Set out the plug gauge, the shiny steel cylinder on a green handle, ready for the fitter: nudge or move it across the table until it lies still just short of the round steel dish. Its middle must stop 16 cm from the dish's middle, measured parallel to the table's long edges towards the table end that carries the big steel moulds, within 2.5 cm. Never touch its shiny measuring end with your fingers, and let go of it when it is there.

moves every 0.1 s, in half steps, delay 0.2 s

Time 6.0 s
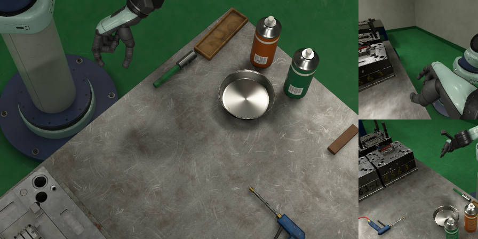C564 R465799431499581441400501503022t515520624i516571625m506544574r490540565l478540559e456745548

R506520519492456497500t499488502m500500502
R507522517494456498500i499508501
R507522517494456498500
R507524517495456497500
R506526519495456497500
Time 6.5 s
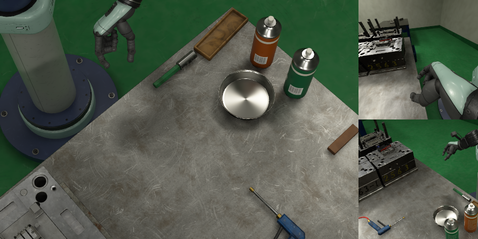C564 R467804435521577440405502469027t515518624i515576625m506543574r490540566l478540559e446741560

R506526516495458497500
R506528516497458498500
R507528515497456498500
R507528515498456496500
R509528516498456496500
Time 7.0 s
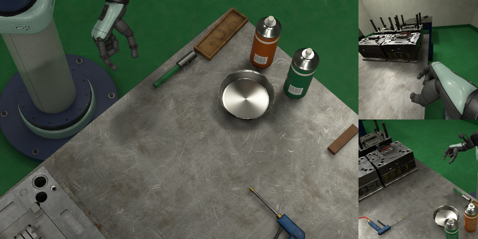C564 R469810439542575448421502439027t515517624i515576625m506543574r490540566l478540559e437737566

R507530515498456496500
R508530513498456496500
R506530512498456496500
R506530512498456496500
R508532513500456497500
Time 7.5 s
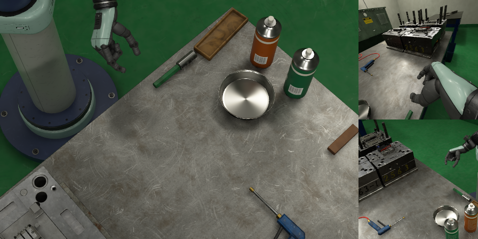C564 R472816442560572465447502415027t515517624i515576625m506543574r490540566l478540559e431729563

R509532511500456497500e508464425
R509530511500456497500e514470420
R509530511501456496500e521478417
R509528511502456497500e525484415
R509528511501456498500
